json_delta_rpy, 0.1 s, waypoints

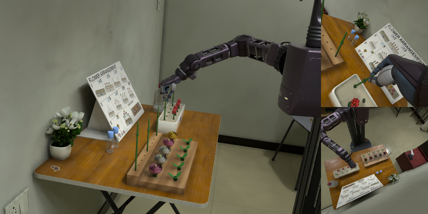R 516 -358 163, 9 1 -100, 98 16 9, 0, tips 13 32 105, 14 46 106, 5 36 57, -9 35 51, -18 34 47. Base. Camera 559 1144 616, -1 -95 -31, -100 -1 7

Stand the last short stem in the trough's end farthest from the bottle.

{"arm": {"position": {"x": -0.5, "y": -0.2, "z": -9.1}, "rotation": {"roll": 0.4, "pitch": 0.1, "yaw": -0.5}, "thumb": {"thumb_x": 0.7, "thumb_y": 4.9, "thumb_z": -1.5}, "index": {"index_x": 0.7, "index_y": -4.8, "index_z": -1.5}, "middle": {"middle_x": 0.0, "middle_y": 0.0, "middle_z": -0.1}, "ring": {"ring_x": 0.8, "ring_y": -0.8, "ring_z": 0.6}, "little": {"little_x": 0.3, "little_y": 0.0, "little_z": 0.1}}, "base": {"forward": 0.0, "left": -0.1, "turn_left": 0.0}}
